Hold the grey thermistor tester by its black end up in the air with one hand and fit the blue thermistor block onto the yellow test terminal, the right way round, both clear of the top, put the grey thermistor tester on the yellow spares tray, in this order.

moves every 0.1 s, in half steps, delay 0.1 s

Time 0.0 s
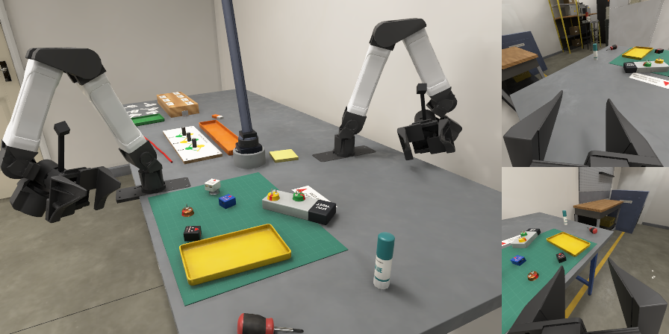C523 R428577406584525452454487412075 L604581461465524409418539542075

hold
R503502497499498501500 L498500491
R507502493496496504500 L496500477
R513504491490490507500 L484500458499504496500
R522506491481482512500 L469496439496510487500
R527506494472472517500 L456492432493518480500
R528508502462466521497 L452490438487524471500
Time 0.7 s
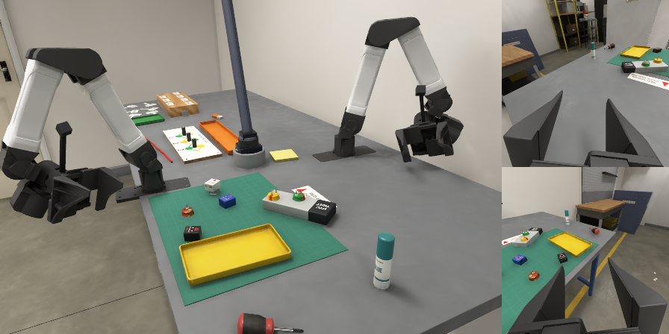C523 R431577406586526456459484410075 L599581456461525411421541546075

R529510509456462523500 L454490452483530467500
R532514517456460523496 L452490465478534461500
R537514526456456523500 L446490479475538458500
R539512532456454523500 L440486484473542455500
R539512535456454523500 L437486489471546453500
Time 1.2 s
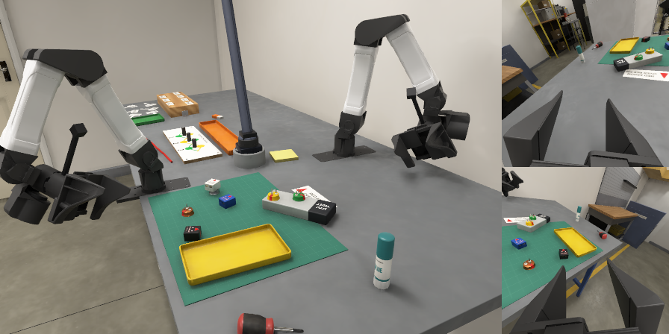C523 R436578407591527467480460411071 L591580449450526418439557555075

R540512536455454522497 L432488493473548455500
R539512538456454520500 L432492496471548456500
R539510538455454519500 L431496498473548457500
R538508539454452520500 L431502500474550459500
R536506537452452519497 L432504502474550459500
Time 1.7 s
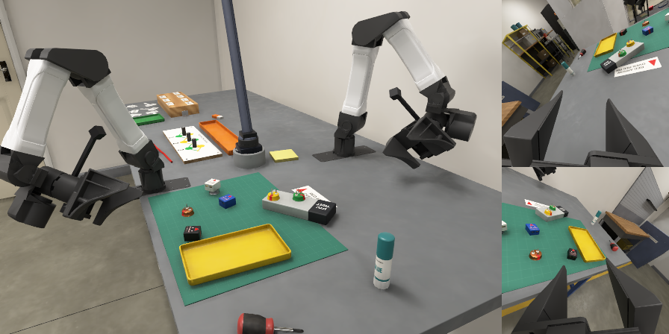C523 R443580412594530483504441419068 L580578448436527428468576556075

R535504539449452518500 L436504501474550459500
R533502537448452517500 L438506502472550460500
R533502537448452517500 L439508504472550460500
R533500537448452514497 L439508504472550463500
R535502536448452514500 L442510504472550463500
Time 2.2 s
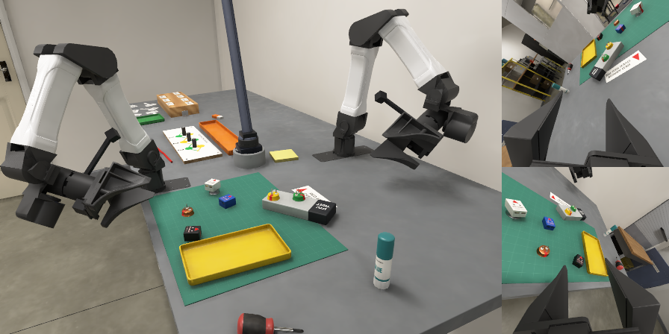C523 R448581417594534496524427436062 L570577447426530440496587549075

R534502534447454513500 L445510501471550464500
R532504533448454511500 L448510501471550464500
R531506531447454510500 L450508502469550466500
R530510530447454510500 L452508500469550466500
R528514528447452510490 L456510499468552467500
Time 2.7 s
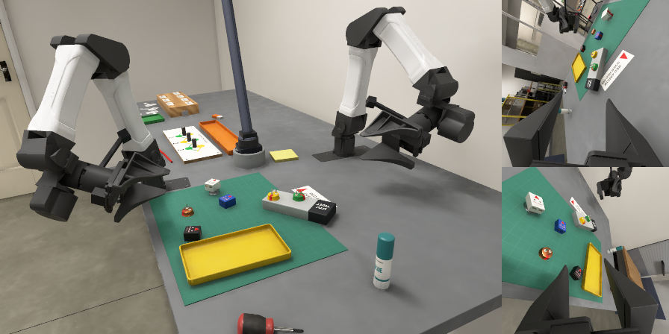C523 R454581422591539510540416463062 L560577447418535456523592531075

R527516527446452508500 L458512498468552467500
R526518525447452507500 L461514495468552470500
R524518524446452506500 L461514495468552470500
R524518521447452504500 L463514495466552471500
R524518521447452504500 L466514495466552471500
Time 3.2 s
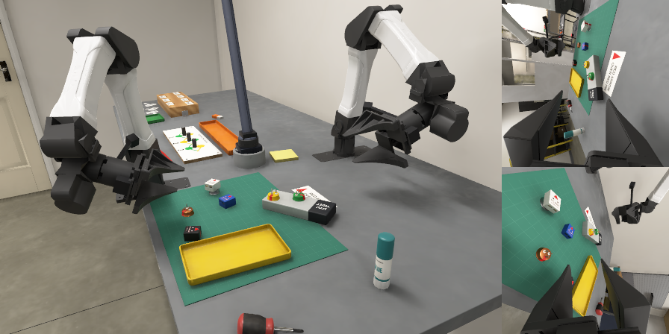C523 R460582427586545522548412494052 L553578446414541472542591505075

R523516520447452504500 L468516494465552473500
R523516517446452503500 L471516494465554473500
R522516515448452501500 L471518494466554474500
R522514513448452501500 L474518491466554474500
R521516511449452500500 L475518490465556475500
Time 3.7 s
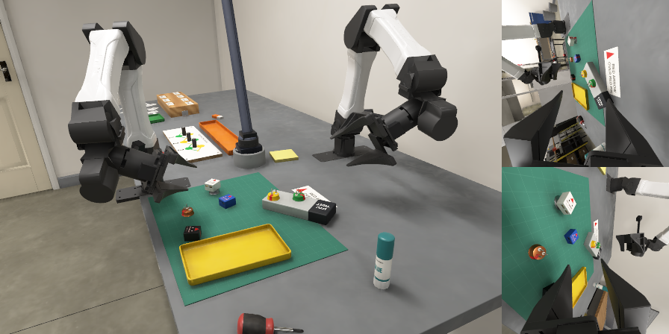C523 R465584431579553532544416530052 L546579444414549488551582472075

R521514508449452500500 L478518487465556475500
R521514505448452499500 L478518485466556477500
R520512504448452499500 L480518483464556478500
R518512500448450496500 L481518482464556478500
R519512497448450496500 L484520482466556480500
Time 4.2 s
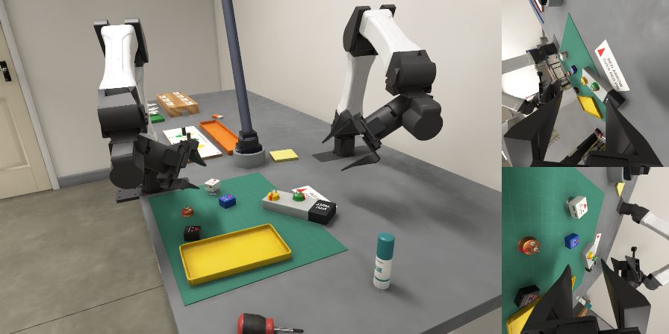C523 R469586434570560539532425557052 L541580440418557501547568444075

R520512495448450496500 L485520481466558480500
R520510493446450494500 L487522479466558480500
R520506490445450493500 L488522478466558480500
R519506485447450491500 L490522477466560483500
R519504483447450491500 L491522475466560483500
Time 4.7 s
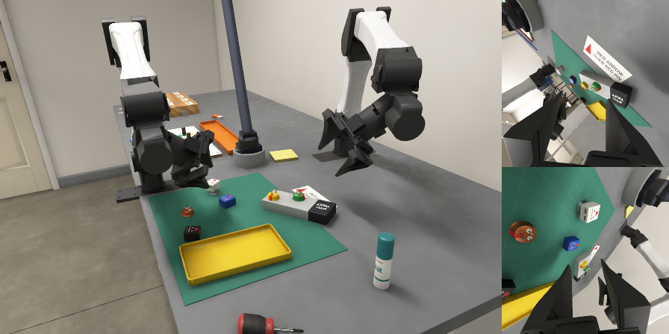C523 R472588437561567542513439578052 L537582437425565512532551420075

R521506481447450491500 L494522473466560483500
R521506481448448490500 L494524473466560483500
R520504480448448490500 L496524471467562484500
R520504477448448490500 L496524469465562485500
R518504476448448487500 L498524467467562487500
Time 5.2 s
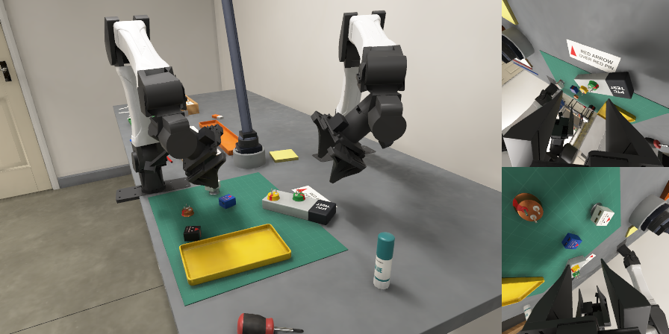C523 R475589437553573543489456589052 L535585431435573519509533406075

R518502476448448487500 L498524467467562487500
R518502476448446487500 L498524467467564487500
R517502477448446487500 L498524467467564487500
R515504478450446486500 L499524466467564487500
R514506480451446487500 L499524466468564488500
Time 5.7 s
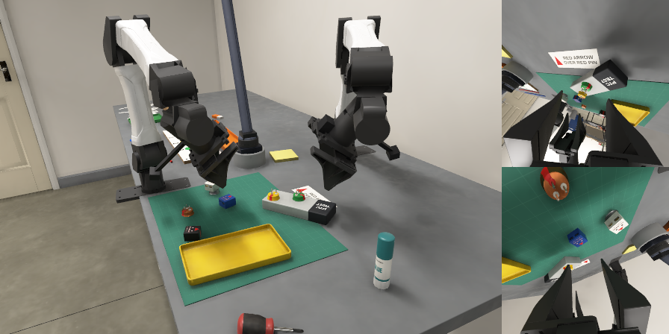C523 R477591436546579540463477590052 L534587426445580523482515403075

R509510486454448488500 L499528463468564488500
R503516495458450489500 L499534460469564490500
R497520503464458492500 L497536460472558490500
R493522507471468494500 L496536463478550490500
R493518504 L496532471483540493500
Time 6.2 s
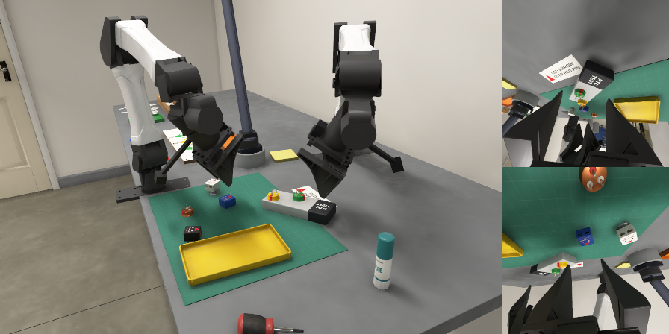C523 R478592436542583535443494582052 L533590421455586524457502410075

R496512501483484496500
R497508497489490497500 L498516486
hold
hold
hold
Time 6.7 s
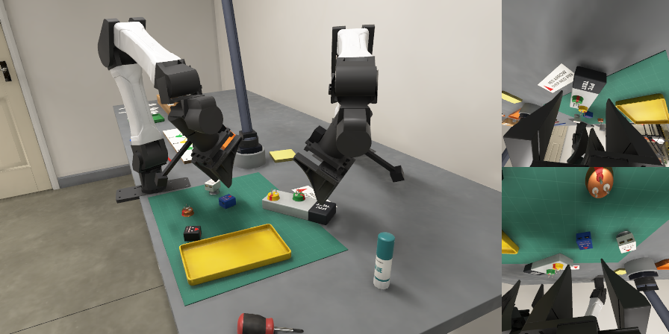C523 R478594437541585533438500578052 L533593418459588524446498416075

R500504497494498500500 L496508496499504499500
R500520492494502505500 L489508494497504508500
R502538487494506514500 L482512492495504518500
R506558489492506518500 L475532496497506527500
R512578495495506521500 L470554500501506531500
R514584504498504518500 L472564501503506530500
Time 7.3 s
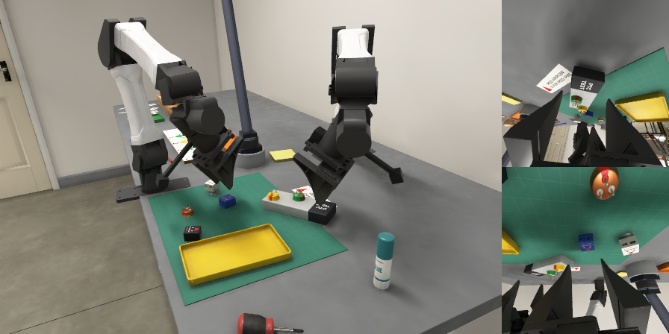C523 R479596436539587531438500578052 L532594418456586524445495417075

R513580512499504514500 L477566499502504523500
R509564516501502510500 L483568499
R503546516501502507500 L484570506502502509500
R499530511501502507500 L488564511505502503500
R498520507 L492552512507500499500
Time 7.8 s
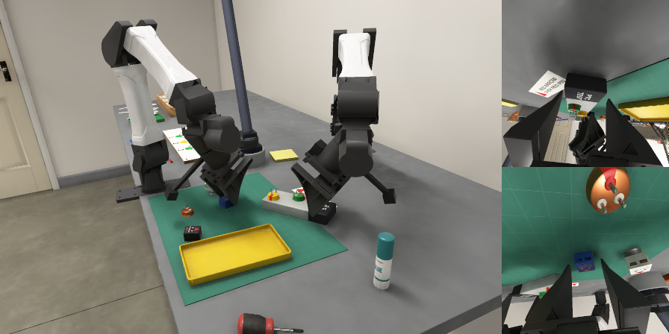C523 R480606438533589533437494578052 L529602419449582526444491418075

L494538508507500499500
hold
hold
R494512503500500503460 L498520507507498499460
R494510503500500503460 L498520507506498500460
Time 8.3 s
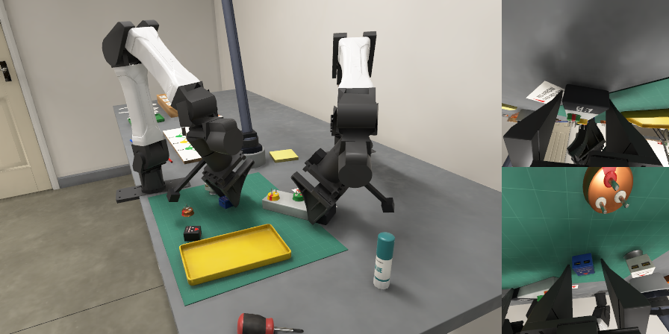C523 R480607439532589533438494578052 L529606420449582528443493418075

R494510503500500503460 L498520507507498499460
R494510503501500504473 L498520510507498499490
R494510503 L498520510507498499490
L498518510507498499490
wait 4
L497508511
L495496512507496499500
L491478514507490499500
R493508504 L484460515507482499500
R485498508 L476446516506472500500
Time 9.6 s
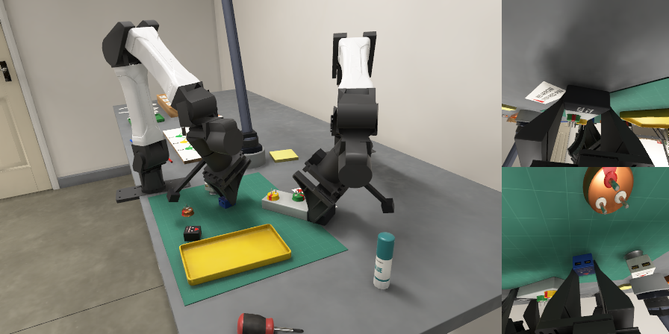C523 R480607439532589533438494578027 L529606420449582527444492418060

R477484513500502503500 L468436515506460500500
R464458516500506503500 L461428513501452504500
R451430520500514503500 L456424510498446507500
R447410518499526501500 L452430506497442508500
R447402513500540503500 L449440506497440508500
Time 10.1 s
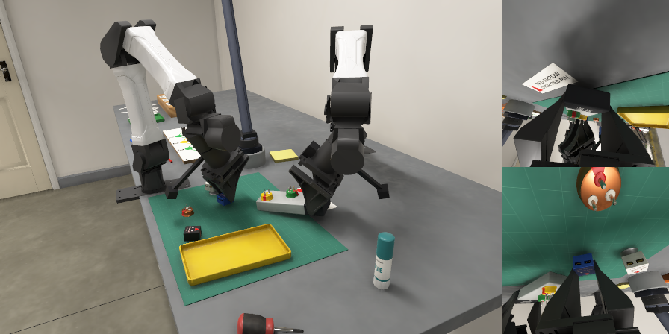C523 R479605440533589531438495579028 L526600422447582521457496410061

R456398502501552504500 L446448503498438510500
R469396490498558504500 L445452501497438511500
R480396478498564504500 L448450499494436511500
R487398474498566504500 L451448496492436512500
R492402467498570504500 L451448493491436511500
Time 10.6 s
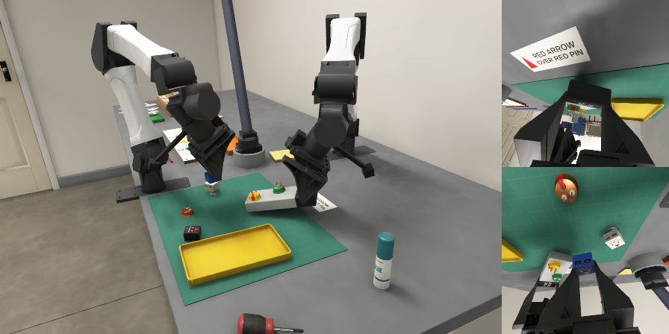C523 R473589440541589522456498590027 L520594425442581506485497401061

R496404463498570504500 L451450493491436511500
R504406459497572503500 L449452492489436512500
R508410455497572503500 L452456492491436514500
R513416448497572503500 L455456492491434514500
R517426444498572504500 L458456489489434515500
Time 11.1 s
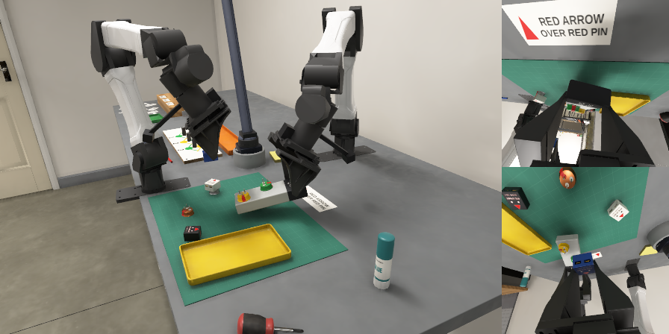C523 R475573433547588503490502600027 L513590427442580486517496402061

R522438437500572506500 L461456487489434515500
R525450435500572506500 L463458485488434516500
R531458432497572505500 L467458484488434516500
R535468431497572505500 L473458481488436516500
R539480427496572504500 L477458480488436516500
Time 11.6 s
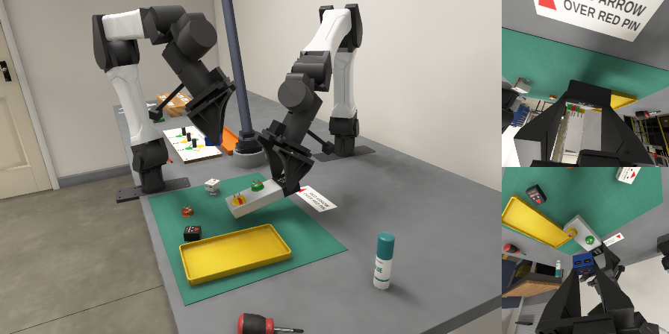C523 R479563424545589488520503598027 L509588428446579471543496410061

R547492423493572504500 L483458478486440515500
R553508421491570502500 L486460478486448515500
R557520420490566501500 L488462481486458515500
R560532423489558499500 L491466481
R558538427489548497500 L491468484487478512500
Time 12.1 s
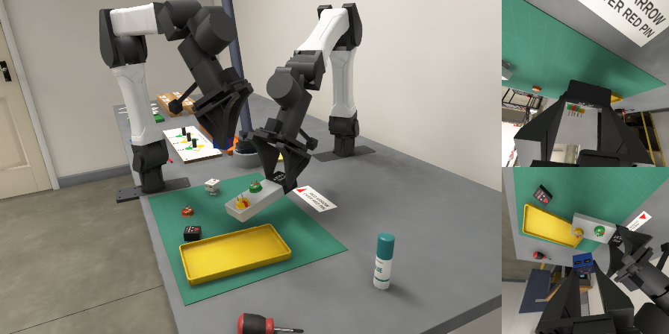C523 R485563414534590474551505586027 L507586428455577456566496425061

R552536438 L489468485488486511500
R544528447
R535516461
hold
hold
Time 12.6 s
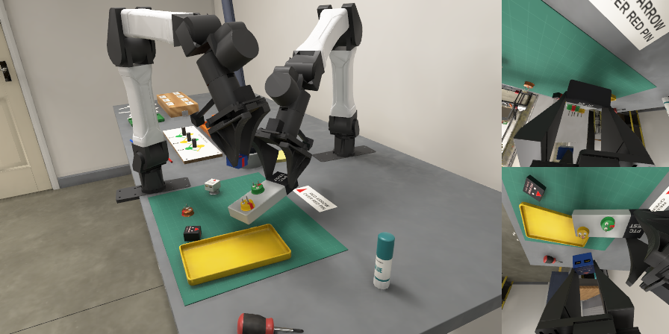C523 R491570406528590466566508575027 L507586427458577452573496431061

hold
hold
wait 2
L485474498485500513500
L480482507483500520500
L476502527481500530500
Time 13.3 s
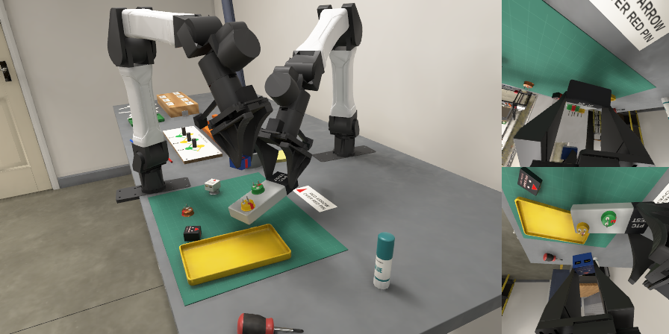C523 R492570405529589464567508574027 L507586427458576451573496432061

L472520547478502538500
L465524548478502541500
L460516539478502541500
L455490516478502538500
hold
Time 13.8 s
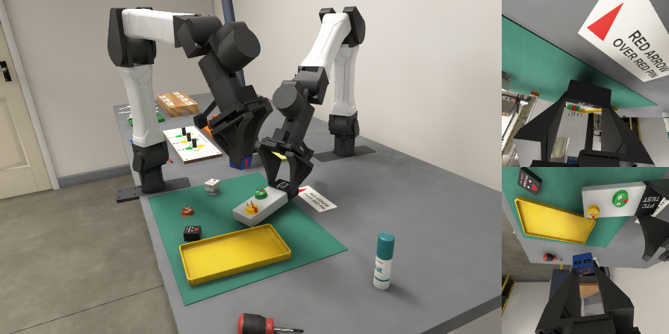C523 R492570405529589464567508574027 L508597438452572450573502432061

hold
hold
hold
L477462489
hold
